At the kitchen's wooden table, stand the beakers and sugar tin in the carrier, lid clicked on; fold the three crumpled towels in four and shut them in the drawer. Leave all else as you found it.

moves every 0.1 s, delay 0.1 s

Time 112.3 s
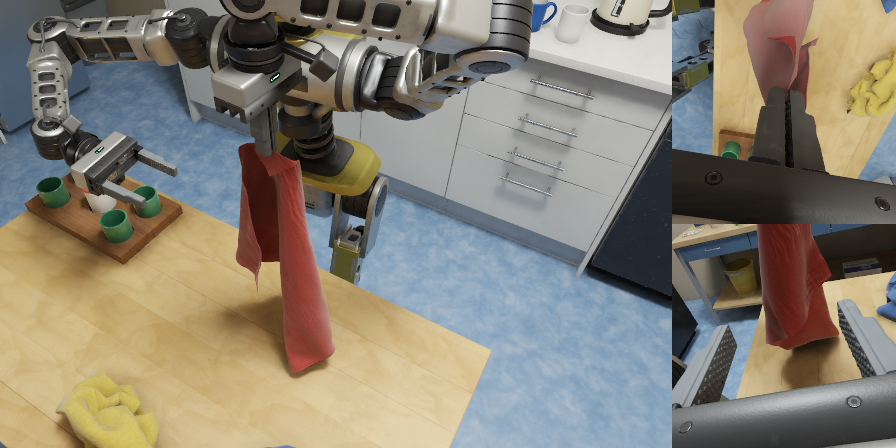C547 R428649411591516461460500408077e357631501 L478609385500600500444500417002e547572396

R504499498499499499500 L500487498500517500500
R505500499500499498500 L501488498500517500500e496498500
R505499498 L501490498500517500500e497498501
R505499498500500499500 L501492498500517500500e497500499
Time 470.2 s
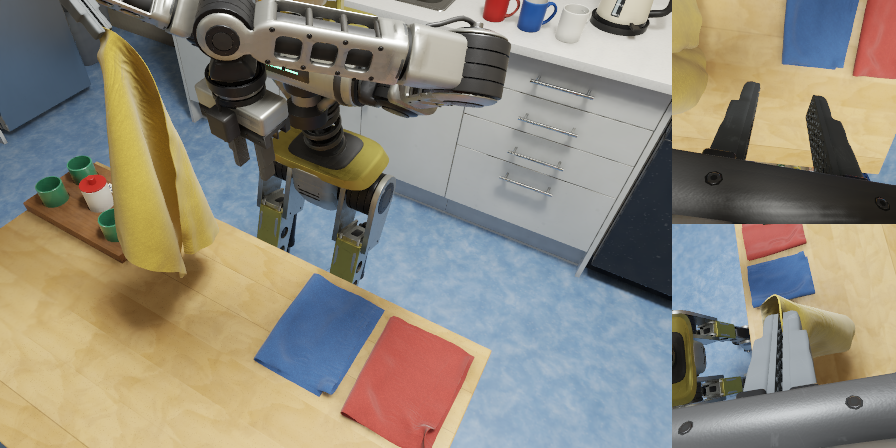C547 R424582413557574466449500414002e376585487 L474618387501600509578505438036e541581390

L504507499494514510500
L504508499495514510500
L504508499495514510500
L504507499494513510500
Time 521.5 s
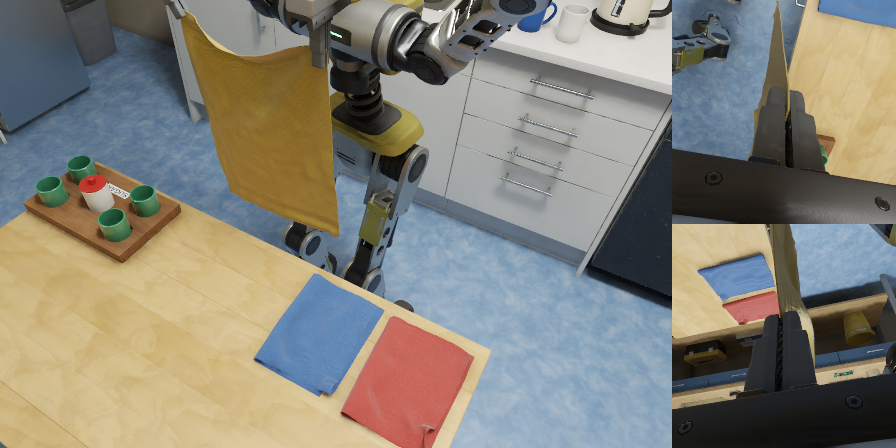C547 R433606477543586474551500586002e405580560 L495609441500600500449500414002e565569430

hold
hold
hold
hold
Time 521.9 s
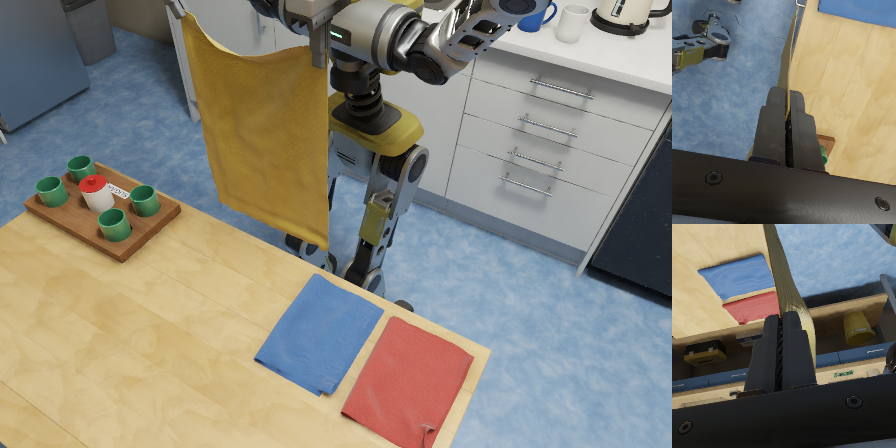C547 R433606477543586474551500586002e405580560 L495609441500600500449500414002e565569430

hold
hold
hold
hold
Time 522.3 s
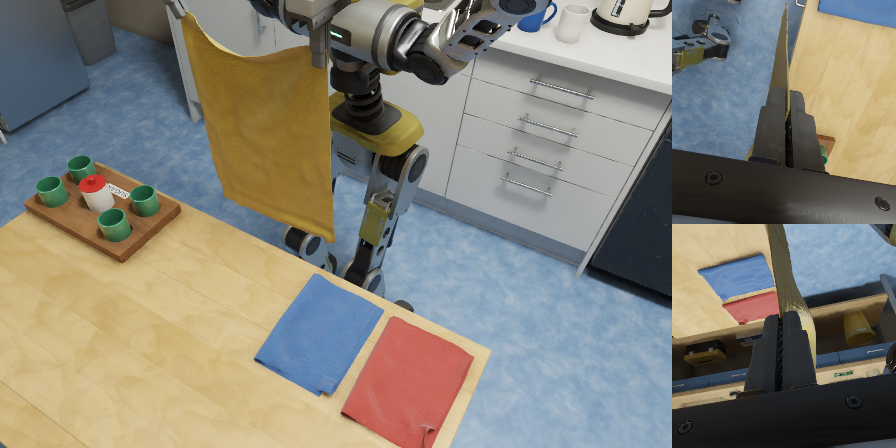C547 R433606477543586474551500586002e405580560 L495609441500600500449500414002e565569430

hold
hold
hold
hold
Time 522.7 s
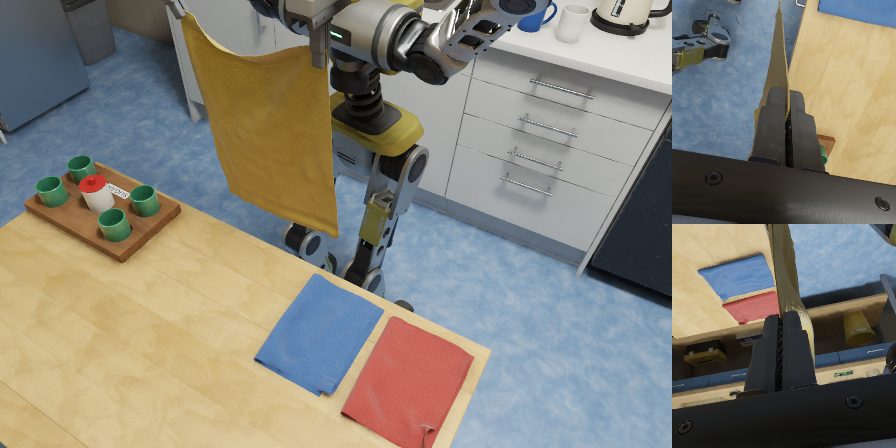C547 R433606477543586474551500586002e405580560 L495609441500600500449500414002e565569430

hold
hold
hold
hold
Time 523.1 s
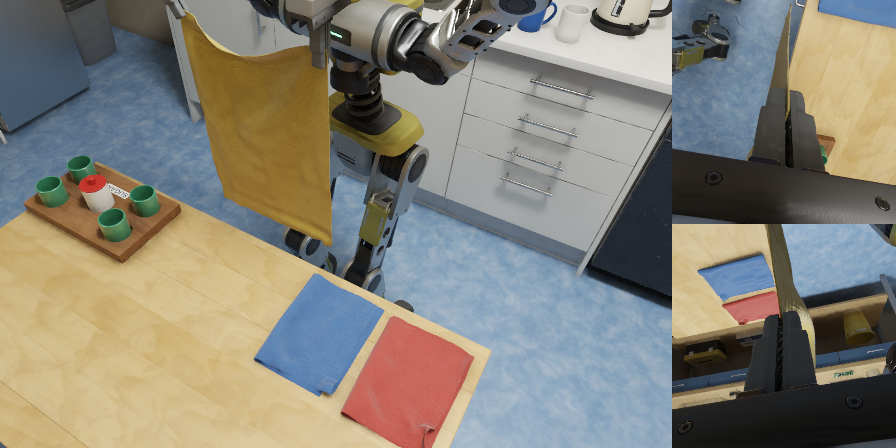C547 R433606477543586474551500586002e405580560 L495609441500600500449500414002e565569430

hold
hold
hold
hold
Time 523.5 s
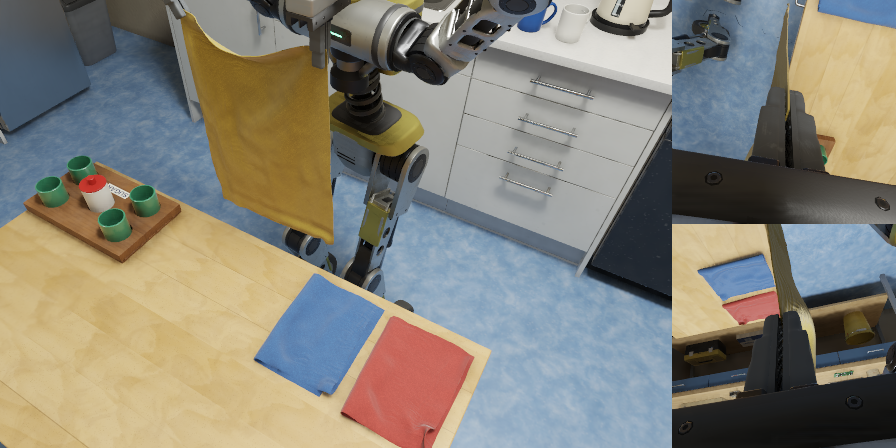C547 R433606477543586474551500586002e405580560 L495609441500600500449500414002e565569430

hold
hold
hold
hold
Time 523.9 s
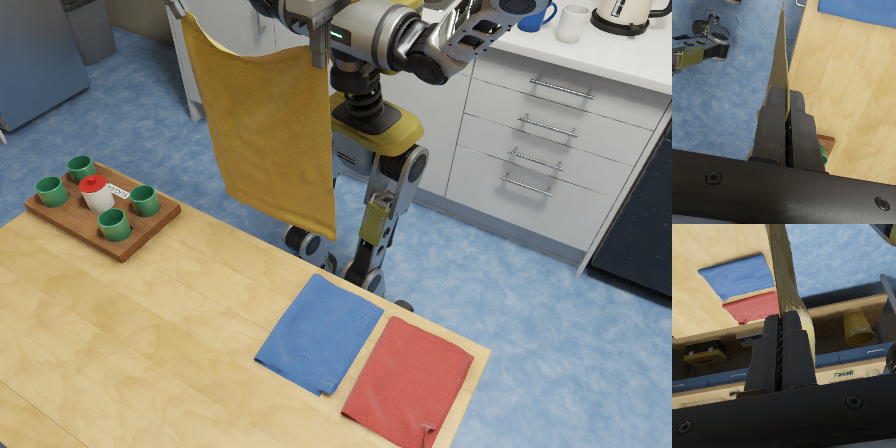C547 R433606477543586474551500586002e405580560 L495609441500600500449500414002e565569430

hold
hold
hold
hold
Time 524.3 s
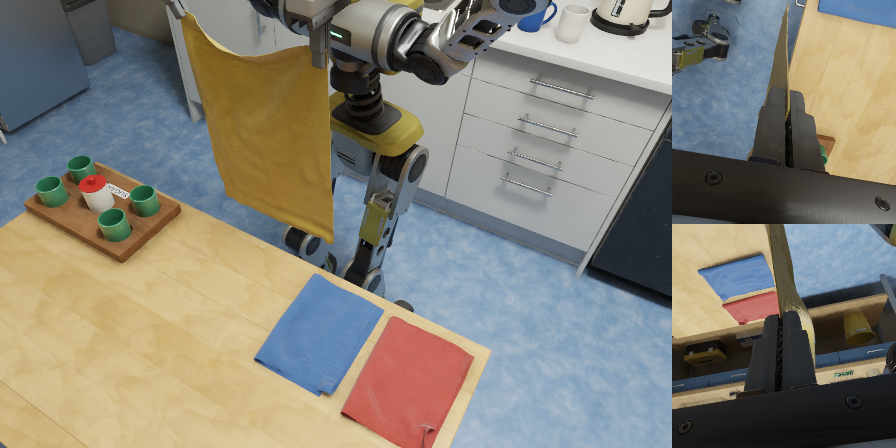C547 R433606477543586474551500586002e405580560 L495609441500600500449500414002e565569430

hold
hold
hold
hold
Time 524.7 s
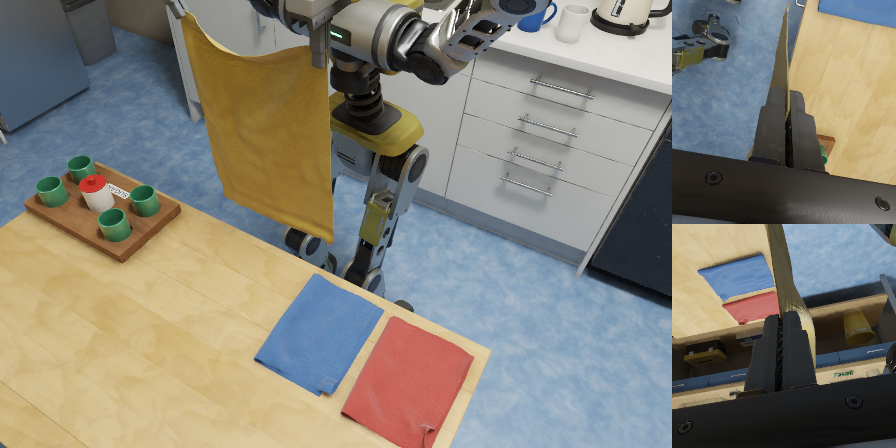C547 R433606477543586474551500586002e405580560 L495609441500600500449500414002e565569430

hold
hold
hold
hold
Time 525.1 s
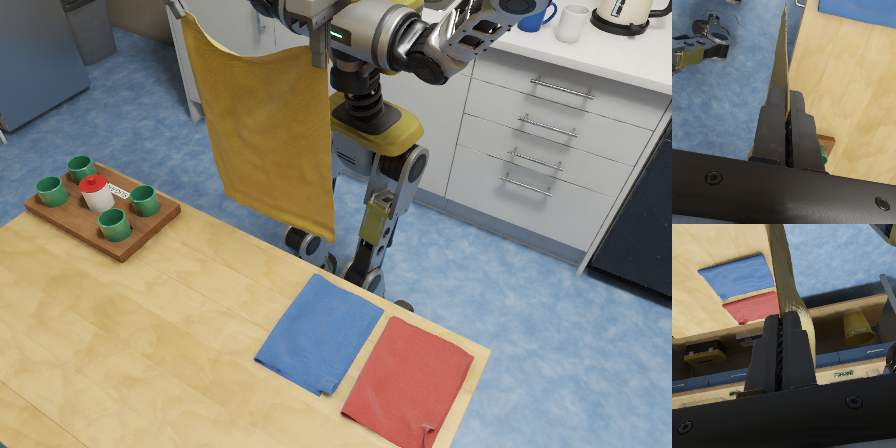C547 R433606477543586474551500586002e405580560 L495609441500600500449500414002e565569430

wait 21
R500502501 L500502501
R499504502 L500504502
R499507504 L501507502
R498510505 L501509503
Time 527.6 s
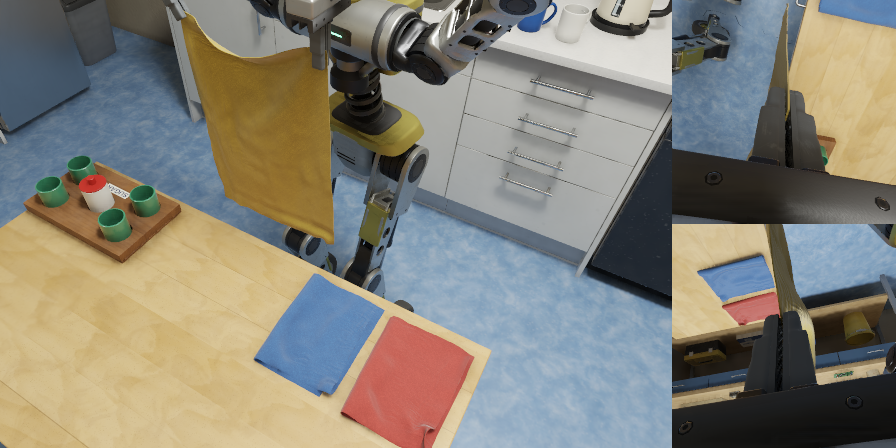C547 R433607478543586474551500586002e405581560 L495610441500600500449500414002e565569430

R498512506 L501512504
R498515506 L501515504
R498518506 L501518504
R498519505 L501519503
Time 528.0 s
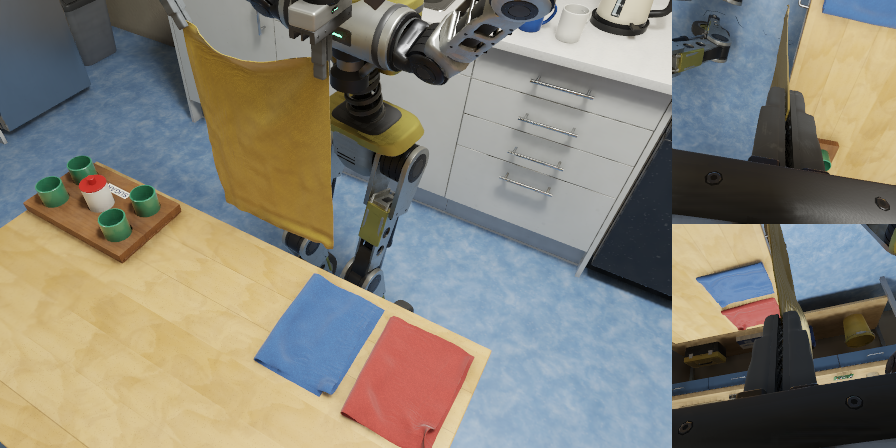C547 R432613481543586474551500586002e403584564 L496616443500600500449500414002e566570429

R498520503 L500520502
R499521501 L500521501e501503498
R499521499 L499521499
R498520498 L499519497
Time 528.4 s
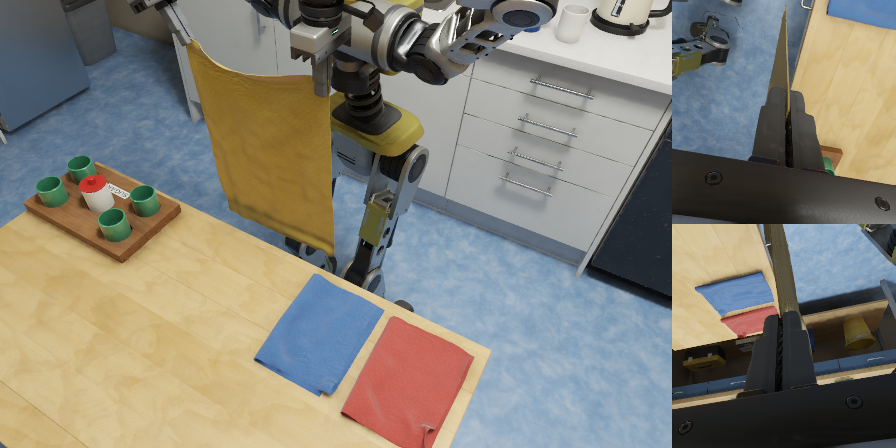C547 R431622482543586475551500586002e401588566 L496625444500600500449500414002e566572427

R497517495500501500500 L497517495
R496514492 L495514492
R493510488 L494510488
R491506484e500494487 L492506484
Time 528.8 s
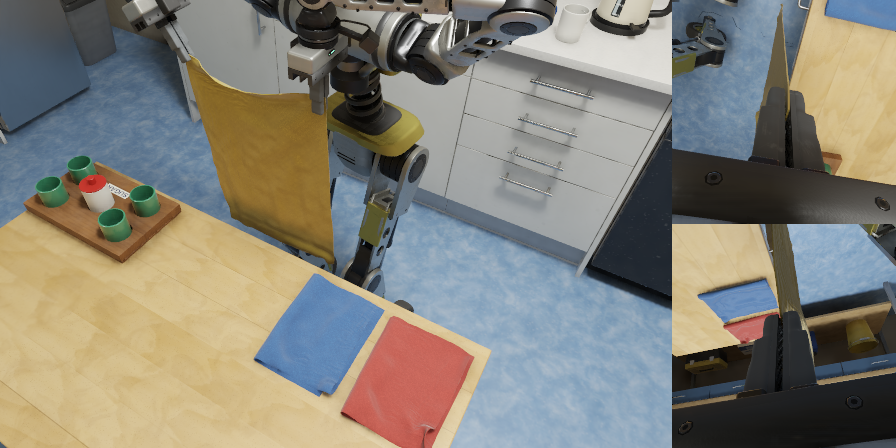C547 R429629478543586474551500586002e399591564 L494632440500600500449501414002e564575424

R490504482 L490504482
R490502481 L489503481
R489502481 L489502481
R489502481 L489502481e492501498
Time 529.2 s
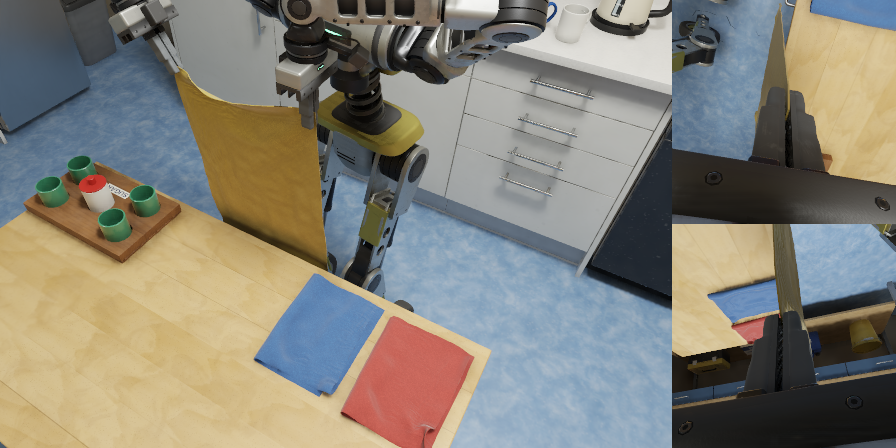C547 R424631470543586475551500586002e399588556 L489634432500600501449501414002e560576422

R490503481 L489503481
R490503481 L489503481
R489503481 L490503481
R489503482 L490503482
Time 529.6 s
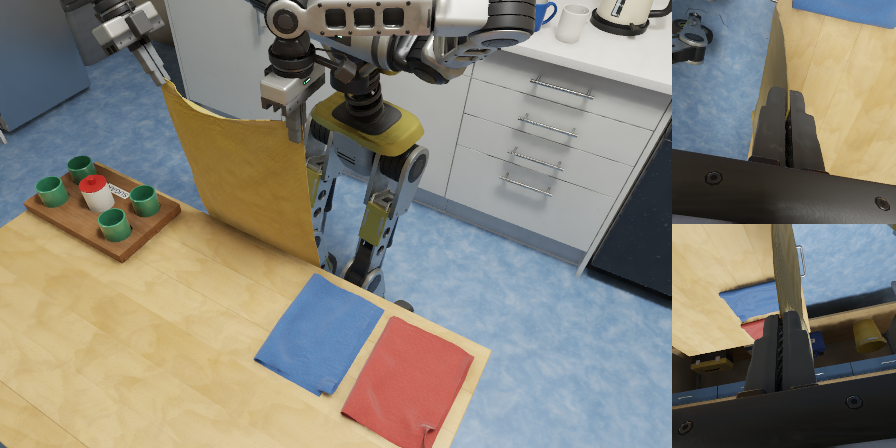C547 R420632463543586475551500586002e399588550 L485635425500600501449501414002e557577421

R490503483 L491503483
R491503485 L492503485
R493503488 L493502487
R495502490 L494501490
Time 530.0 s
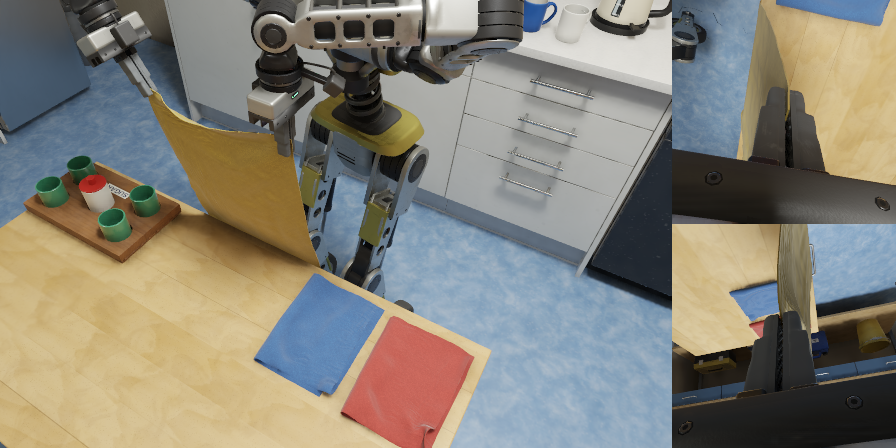C547 R416633456543586474551500586002e399589542 L481636418500600501449501414002e553579419

R496501493 L496501493
R497500495 L497501495
R499500497
L499500499
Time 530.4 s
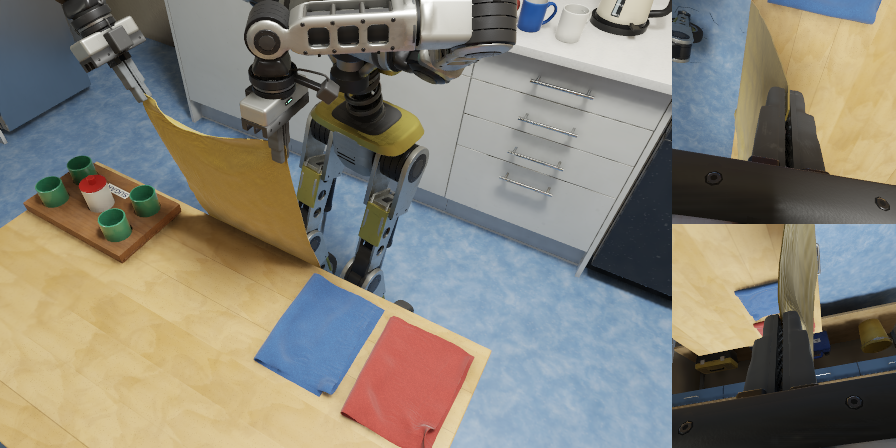C547 R414634453543586474551500586002e399589539 L479637415500600500449500414002e551580419

L500500500
hold
hold
hold
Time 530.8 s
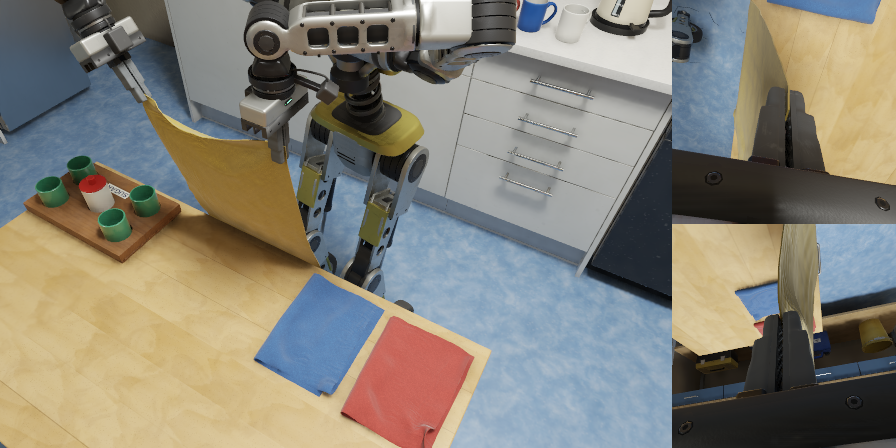C547 R414634453543586474551500586002e399589539 L479637415500600500449500414002e551580419

hold
hold
hold
hold
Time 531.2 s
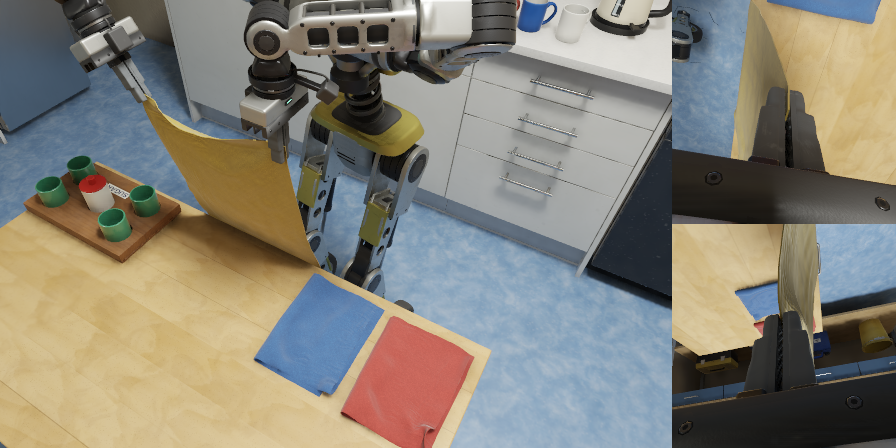C547 R414634453543586474551500586002e399589539 L479637415500600500449500414002e551580419

hold
hold
hold
hold
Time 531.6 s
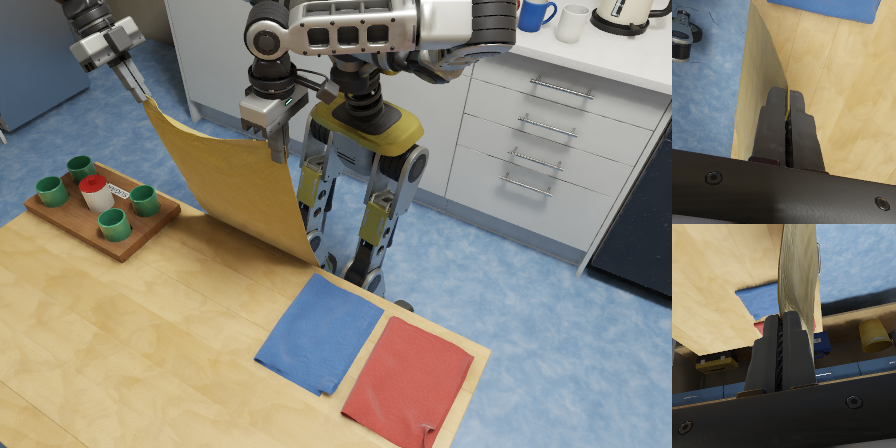C547 R414634453543586474551500586002e399589539 L479637415500600500449500414002e551580419

hold
hold
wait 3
R499500499 L500500499
R498502497 L498502497
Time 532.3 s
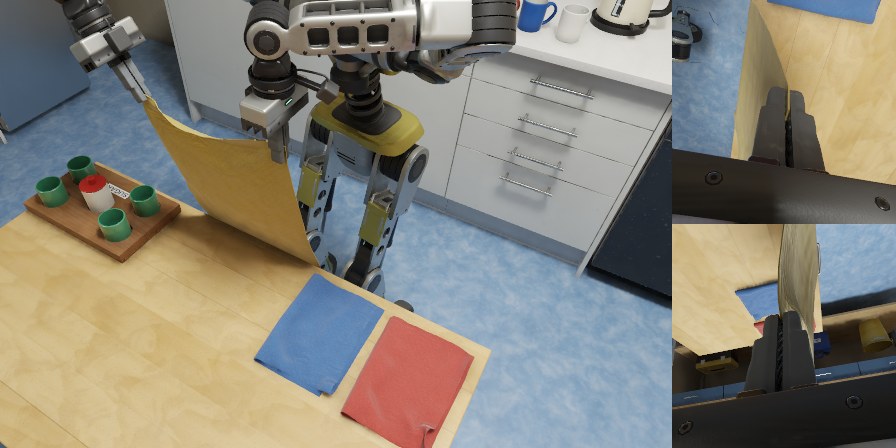C547 R414634453543586474551500586002e399589539 L479637415500600500449500414002e551580419

R497504495 L497504495
R495507491 L495507491e494500500
R493509488 L493509488
R492511485500500501500 L491511485
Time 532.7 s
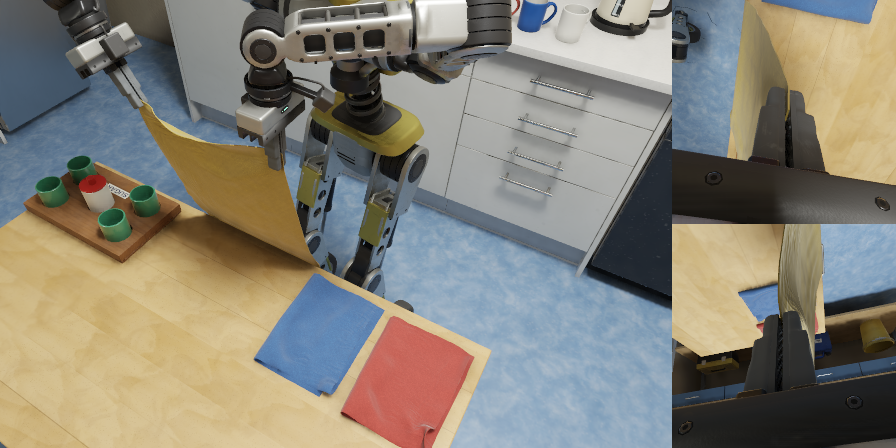C547 R412636449543586474551500586002e399591535 L476639411500600500449501414002e548581418

R490513483 L491513483
R489514481 L490514482499500500500
R489516481 L490516481
R490518482 L490518482
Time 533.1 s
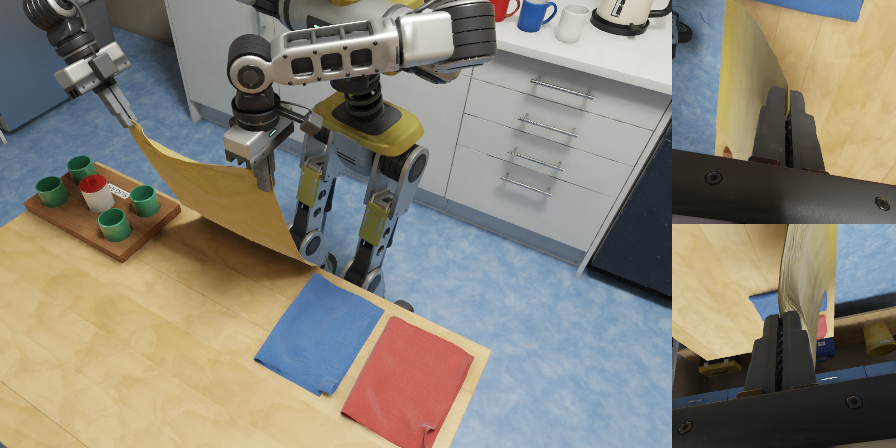C547 R407643441543587475551500586002e400595526 L472646403500600500449500414002e543585416

R490519483 L490519483
R491520484 L491520484
R491521485500500500500 L492521485
R492522485 L492522485
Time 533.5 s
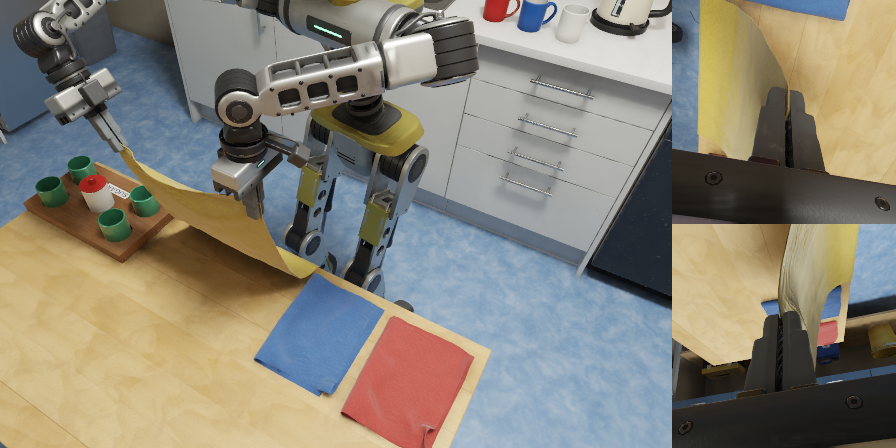C547 R404650435543587475551500586002e401600519 L468653397500600500449500414002e538589414

R492522485 L492522485
R492523486 L492522486
R492523487 L492523487
R493524488 L493523488
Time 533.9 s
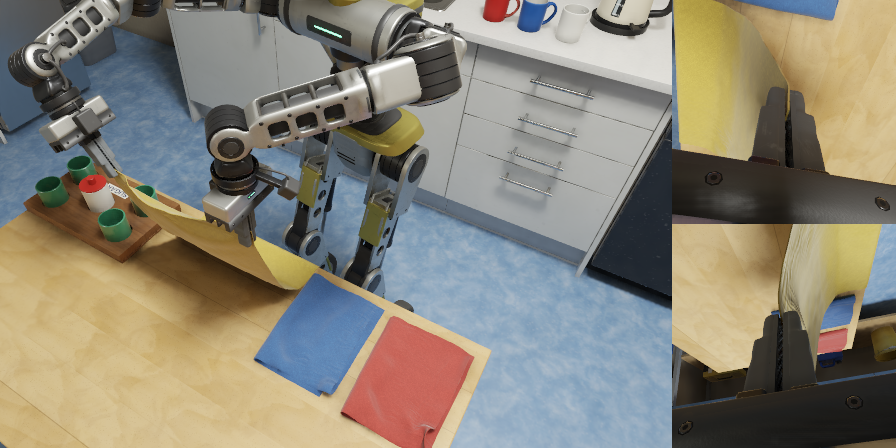C547 R400661428543587475551500586002e404609508 L464664390500600500449500414002e532597412

R494524489 L494524489e489513498
R495523490 L495523490e490511499
R495522491 L495522491
R496520492 L496519493
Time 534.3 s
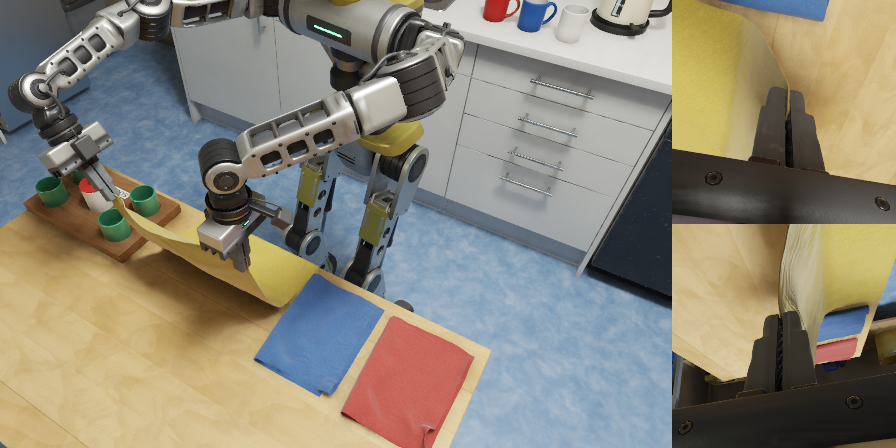C547 R397672424543587475551500586002e409618501 L462675386500600500449500414002e527602411

R496517493 L497516494
R496512495e525522477 L497512495
R499508497e528521477 L498509497
R501504499e518513486 L499504498
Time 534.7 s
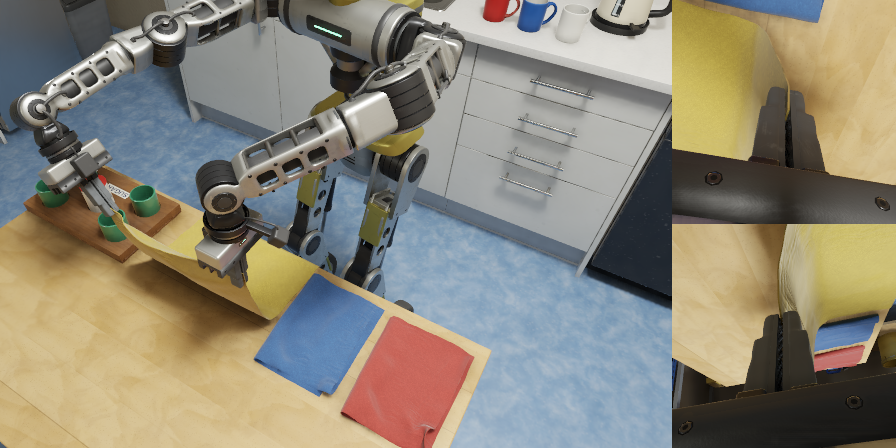C547 R396677422543587475551500586002e415625494 L460680384500600500449500414002e525606411

hold
L500500501
hold
hold
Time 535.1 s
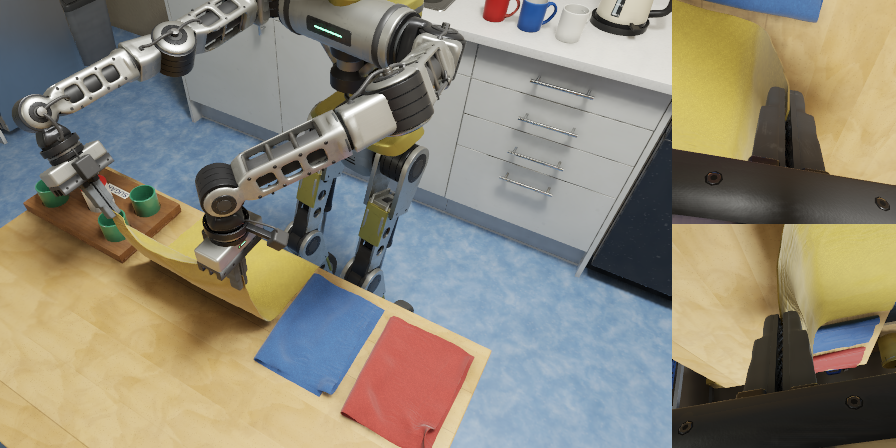C547 R396678422543587475551500586002e420628490 L460681384500600500449500414002e524607411

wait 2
R498497498499500501500e490492507 L499497498499500501500
R497494496497500501500e480485516 L498493497498500502500
R497490496495501502500e476478519 L498489496496500503500
R497487495494501503500e479479519 L497487495494500503500e508496498
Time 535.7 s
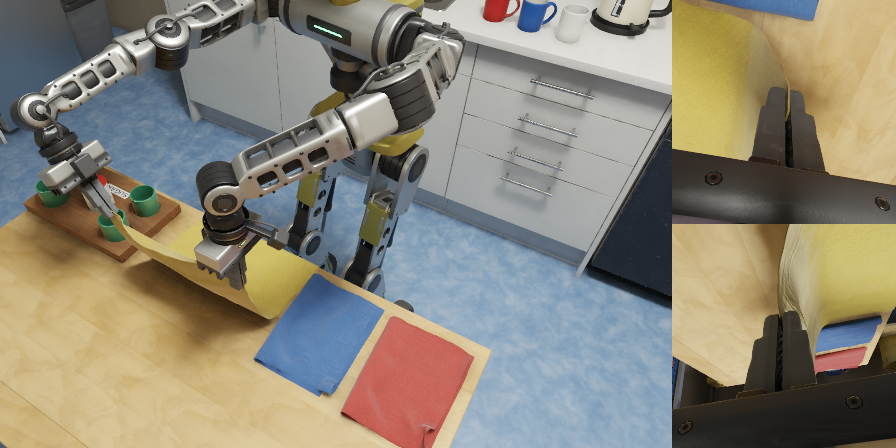C547 R395676421542587472551503586002e413623496 L460679383498600498449497414002e526605411

R496485495494501504500 L497486494494500503500
R497484494494500504500 L497486494494500503500
R497487495494500503500 L497486494494500504500
R496486494493500503500 L497486494494500504500
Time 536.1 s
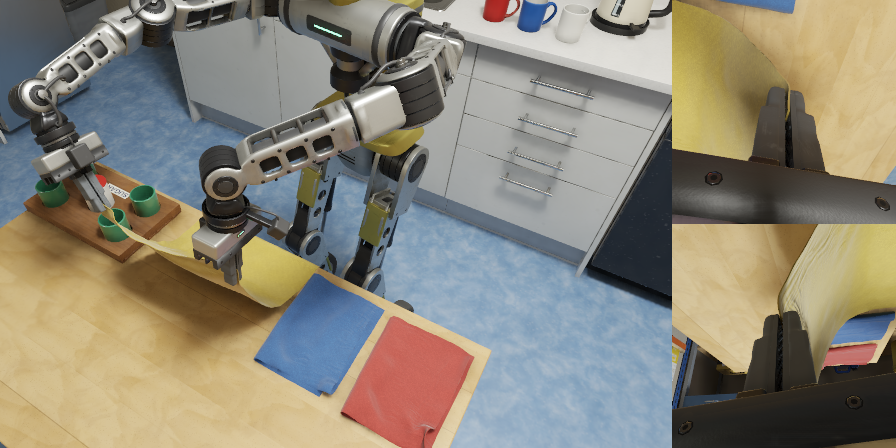C547 R394670419537586465551513585002e408616502 L458673380493599488449487415002e529602411

R497488495495500503500 L497489495495500503500
R498491497497500502500 L498491496497500502500
R499496499498500501500
L499499500499500500500
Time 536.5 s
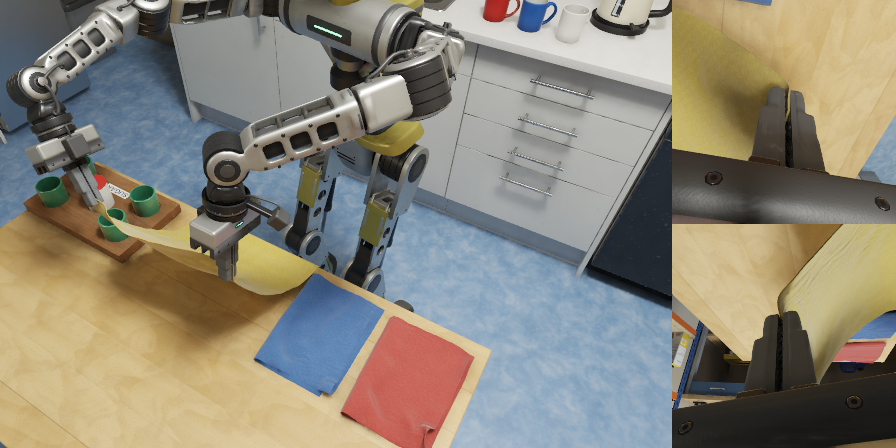C547 R393665417534585459550520584002e407613504 L457668378489598483450480416002e530600411

hold
hold
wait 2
R500501499 L500500499
hold
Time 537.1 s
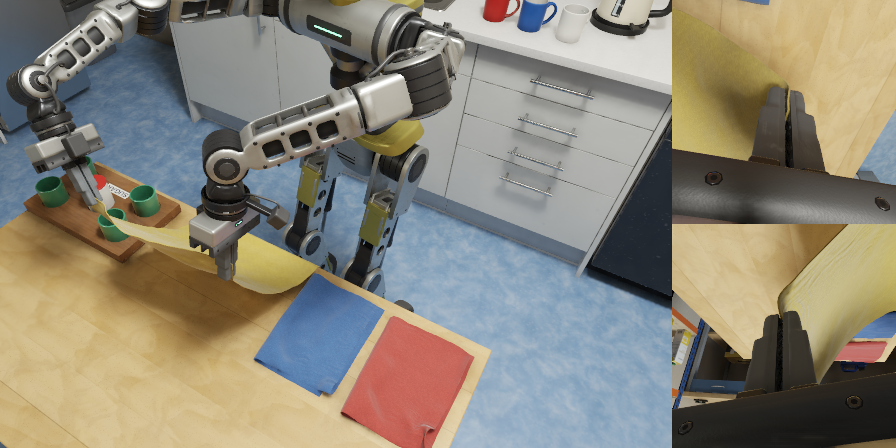C547 R393665417534585459550521584002e407613504 L457668379489598482450479416002e530600411

hold
hold
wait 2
R498502498 L499502498
R497505496499500501500 L498505496498500501500
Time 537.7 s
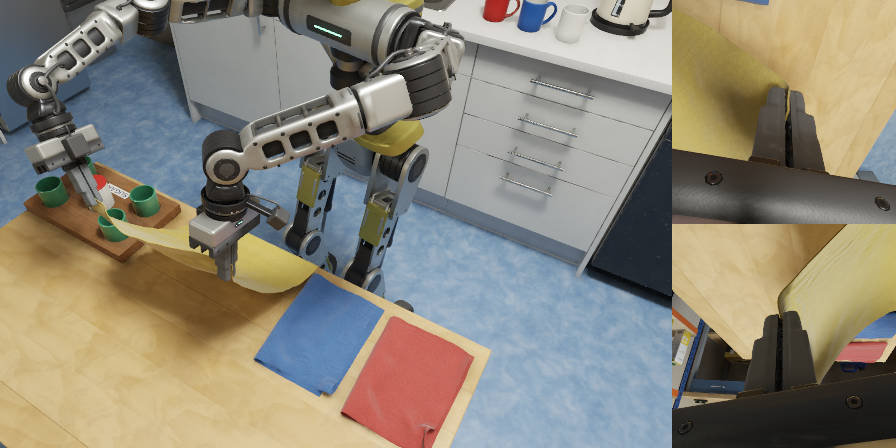C547 R392665417533585459550521584002e407614503 L457668378489598482450479416002e530600411

R497508493497500502500 L496507493497500502500
R496509492496501504500 L496509492496501503500
R495509492496501504500 L495510491495501503500
R495510491495501504500 L495511490494500503500
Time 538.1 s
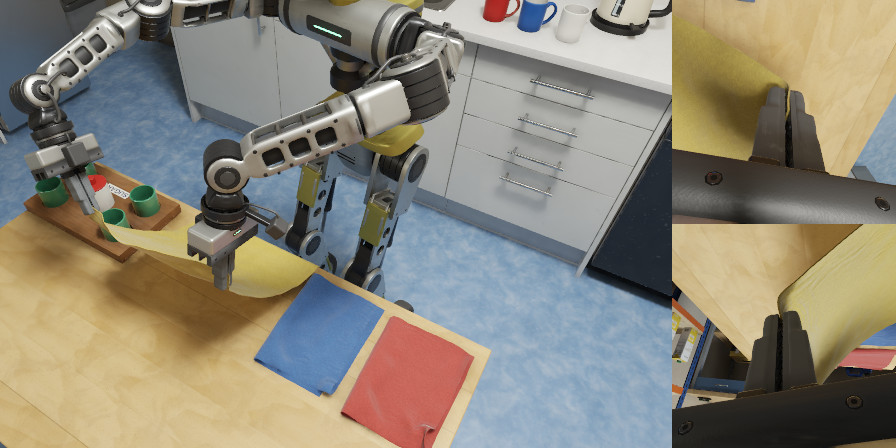C547 R391669414529584455549527583002e408616502 L455672375486596477451473417002e529602411

R495512490495500504500 L494511490494500503500
R494513490496500504500 L494512490495500503500
R494512490496501504500 L494512490495500503500
R495512491496501504500 L494512490495500503500e498515496
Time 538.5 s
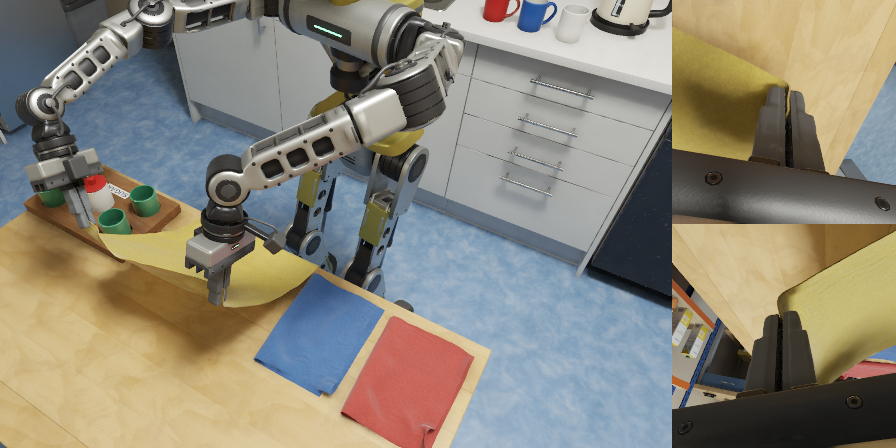C547 R389674410525583450548534581002e408619501 L453677371482594470452465419002e528604410

R495512491496501504500 L494512491496500502500e498515497
R495512491496501504500 L496512490496500502500e496509499
R495511492496501504500 L495511491496500503500
R496510493497500503500 L496510493496500503500
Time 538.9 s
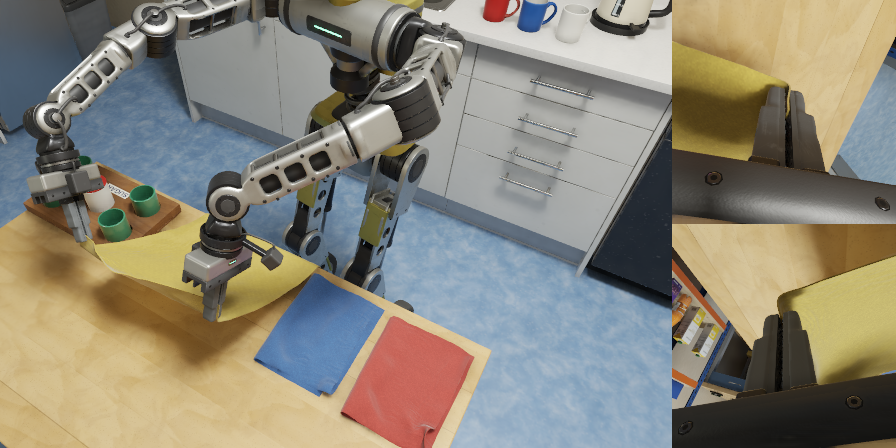C547 R387679406519581445547542578002e410623499 L450682367479591465453459422002e527609410

R497508494498500502500 L496507494497500502500
R498506495498500502500 L497506495498500501500
R498504498
hold
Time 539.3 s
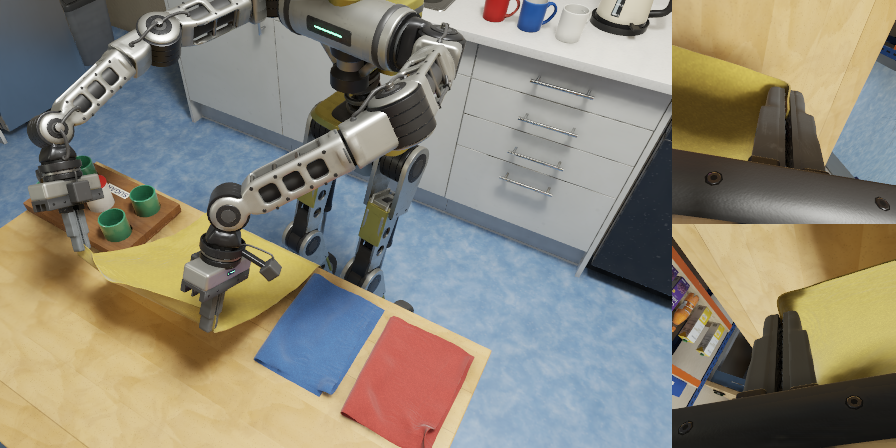C547 R385683404517580442545545577002e412627497 L449685365476589461454455423002e525612410

hold
hold
hold
hold
